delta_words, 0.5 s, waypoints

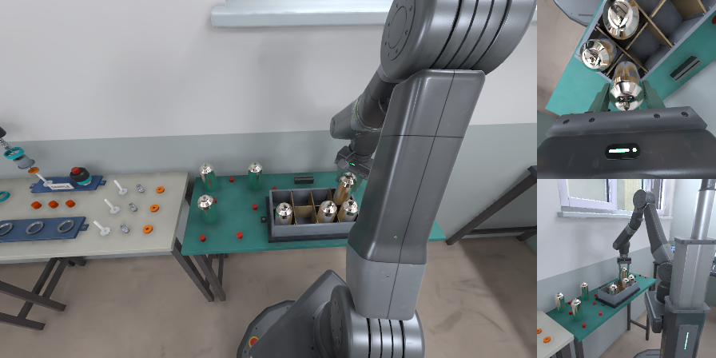R 264 591 499, 0 100 0, -75 0 66, 55. Base. Camera 745, 0 75 66, 100 0 0

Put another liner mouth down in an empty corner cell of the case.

R right 1 down 55 tipaway 0 open 19 B500499500
